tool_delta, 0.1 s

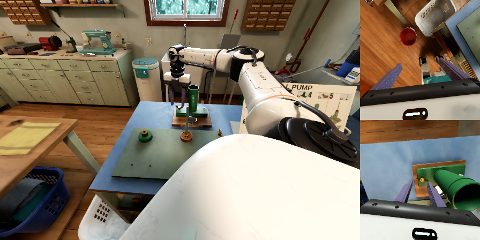R -14 401 620, 0 100 0, 96 0 -29, 50. L -310 206 -60, 0 100 0, 57 0 82, 128. Base. Head -55 40. Camera 494, 0 64 76, 100 0 0

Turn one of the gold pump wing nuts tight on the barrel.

R486481501500500500500 L500500500 B500500500
